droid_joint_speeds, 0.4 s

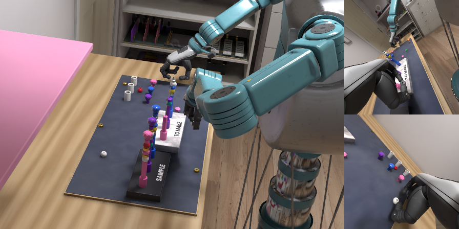R joints 38 73 -71 104 28 -28 53, 434 -375 31, 4 0 -100, 98 17 4, 16, tips 17 25 106, 17 69 107, 6 43 74. L joints 74 49 -101 127 50 -40 19, 338 78 117, 1 -3 -100, -34 94 -3, 3, tips 18 -33 106, 19 -58 108, 7 -44 64. Torso joints 347. Base. Camera 305 1497 939, 6 -87 -49, -99 -12 10

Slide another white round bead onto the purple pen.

[0.00, 0.00, 0.00, 0.00, 0.00, 0.00, 0.00, 0.83, 0.000, 0.000, 0.000, 0.000, 0.000, 0.000, 0.000, 0.000, 0.000, 0.11, -0.64, 0.33, -0.22, -0.11, -0.62, 0.76, 1.00, 0.000, 0.000, 0.000, 0.000, 0.000, 0.000, 0.000, 0.000, 0.000, 0.000, 0.000, 0.000, 0.000]
